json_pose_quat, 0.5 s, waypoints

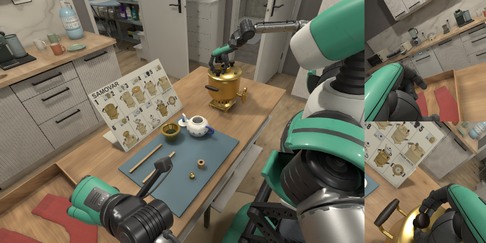R 507 -288 240, 0 1 -100, 100 9 0, 28, tips 15 25 124, 23 69 125, 7 68 126, -10 40 66, -21 39 59. L 413 455 279, 49 -10 -86, -85 -25 -46, 32, tips 16 -14 124, 15 -79 126, 6 -44 74, -10 -40 66, -21 -39 60. Base. Camera 95 520 699, 48 -59 -65, -80 -59 -6
{"right": {"position": [0.507, -0.288, 0.240], "rotation": [0.002, -0.676, -0.737, -0.002], "gripper": 0.028, "thumb": [0.015, 0.025, 0.124], "index": [0.023, 0.069, 0.125], "middle": [0.007, 0.068, 0.126], "ring": [-0.010, 0.040, 0.066], "little": [-0.021, 0.039, 0.059]}, "left": {"position": [0.413, 0.455, 0.279], "rotation": [0.119, -0.755, 0.602, -0.232], "gripper": 0.032, "thumb": [0.016, -0.014, 0.124], "index": [0.015, -0.079, 0.126], "middle": [0.006, -0.044, 0.074], "ring": [-0.010, -0.040, 0.066], "little": [-0.021, -0.039, 0.060]}, "base": [0.000, 0.000, 0.000]}

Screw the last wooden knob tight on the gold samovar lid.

{"right": {"position": [0.509, -0.288, 0.240], "rotation": [0.003, -0.677, -0.736, -0.002], "gripper": 0.024, "thumb": [0.015, 0.028, 0.124], "index": [0.024, 0.065, 0.125], "middle": [0.006, 0.066, 0.125], "ring": [-0.010, 0.040, 0.067]}, "left": {"ring": [-0.010, -0.040, 0.065], "little": [-0.021, -0.039, 0.059]}}
